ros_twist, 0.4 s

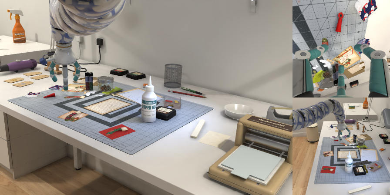R 638 516 58, 15 21 -97, 58 77 26, 76, tips 0 -46 147, 40 23 147, -40 23 147. Camera -127 -500 415, 75 58 -32, 62 -78 3

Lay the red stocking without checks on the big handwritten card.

twist: {linear: {x: -0.001, y: 0.000, z: -0.061}, angular: {x: -0.01, y: -0.01, z: 0.00}}
gripper: {position: 0.076}
thumb: {thumb_x: 0.000, thumb_y: 0.000, thumb_z: 0.000}
index: {index_x: 0.000, index_y: 0.000, index_z: 0.000}
middle: {middle_x: 0.000, middle_y: 0.000, middle_z: 0.000}
